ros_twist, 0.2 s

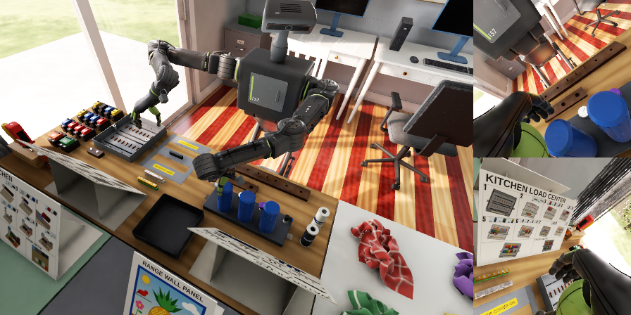R 431 -376 270, -1 -1 -100, 64 -77 0, 58, tips 15 11 124, 21 83 125, 4 84 125, -12 84 122, -27 86 109. L 489 16 186, 0 0 -100, 100 3 0, 74, tips 15 -2 124, 21 -91 126, 4 -91 125, -12 -92 122, -27 -92 108. Base. Camera 965 262 891, -63 -28 -72, -45 89 5

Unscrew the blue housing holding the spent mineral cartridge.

right_twist: {linear: {x: 0.000, y: 0.000, z: 0.000}, angular: {x: 0.00, y: 0.00, z: 0.00}}
right_gripper: {position: 0.058}
right_thumb: {thumb_x: 0.000, thumb_y: 0.000, thumb_z: 0.000}
right_index: {index_x: 0.000, index_y: 0.000, index_z: 0.000}
right_middle: {middle_x: 0.000, middle_y: 0.000, middle_z: 0.000}
right_ring: {ring_x: 0.000, ring_y: 0.000, ring_z: 0.000}
right_little: {little_x: 0.000, little_y: 0.000, little_z: 0.000}
left_twist: {linear: {x: -0.001, y: -0.001, z: -0.098}, angular: {x: 0.00, y: 0.00, z: 0.00}}
left_gripper: {position: 0.074}
left_thumb: {thumb_x: 0.000, thumb_y: 0.000, thumb_z: 0.000}
left_index: {index_x: 0.000, index_y: 0.000, index_z: 0.000}
left_middle: {middle_x: 0.000, middle_y: 0.000, middle_z: 0.000}
left_ring: {ring_x: 0.000, ring_y: 0.000, ring_z: 0.000}
left_little: {little_x: 0.000, little_y: 0.000, little_z: 0.000}
cmd_vel: {linear: {x: 0.000, y: 0.000}, angular: {z: 0.00}}
